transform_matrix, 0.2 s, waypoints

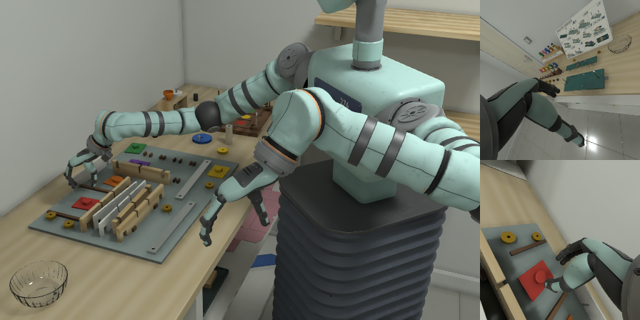R 628 -390 79, 0 0 -100, 90 -44 -1, 40, tips 12 13 105, 18 66 105, 4 66 105. L 484 316 361, 0 -1 -100, -100 0 0, 81, tips 13 10 103, 18 -89 104, 3 -90 105. Base. Camera 753 897 828, -37 -80 -48, -91 42 2
right matrix: 0.440 0.898 -0.005 0.628 0.898 -0.440 0.002 -0.390 0.000 -0.005 -1.000 0.079; gripper: 0.040; thumb: 0.012 0.013 0.105; index: 0.018 0.066 0.105; middle: 0.004 0.066 0.105
left matrix: 0.001 -1.000 0.000 0.484 -1.000 -0.001 -0.006 0.316 0.006 0.000 -1.000 0.361; gripper: 0.081; thumb: 0.013 0.010 0.103; index: 0.018 -0.089 0.104; middle: 0.003 -0.090 0.105
base: 0.000 0.000 0.000

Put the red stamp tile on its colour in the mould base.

right matrix: 0.440 0.898 -0.005 0.627 0.898 -0.440 0.002 -0.391 -0.001 -0.005 -1.000 0.045; thumb: 0.013 0.013 0.105; index: 0.017 0.066 0.105
left matrix: 0.001 -1.000 -0.001 0.484 -1.000 -0.001 -0.002 0.315 0.002 0.001 -1.000 0.361
